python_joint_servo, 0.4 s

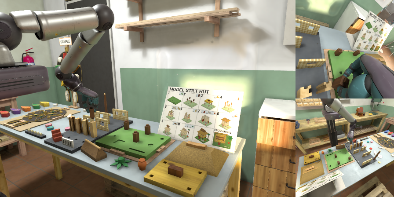R joints 18 80 51 113 58 -79 -34, 467 100 155, 0 0 -100, 75 -66 0, 9, tips 15 29 124, 15 61 126, 7 45 63, -10 43 55, -22 42 51. Torso joints 966. Base. Camera -244 -718 455, 82 53 -23, 54 -84 -4
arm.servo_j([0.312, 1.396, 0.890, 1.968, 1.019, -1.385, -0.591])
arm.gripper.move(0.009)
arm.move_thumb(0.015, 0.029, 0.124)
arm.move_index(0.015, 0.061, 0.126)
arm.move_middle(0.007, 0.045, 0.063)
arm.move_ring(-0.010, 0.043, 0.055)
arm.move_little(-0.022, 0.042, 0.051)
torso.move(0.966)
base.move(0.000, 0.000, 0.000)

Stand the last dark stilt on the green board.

arm.servo_j([0.520, 1.335, 0.737, 1.992, 0.703, -1.035, -0.846])
arm.gripper.move(0.000)
arm.move_thumb(0.017, 0.046, 0.119)
arm.move_index(0.018, 0.044, 0.120)
arm.move_ring(-0.010, 0.043, 0.056)
arm.move_little(-0.021, 0.041, 0.051)
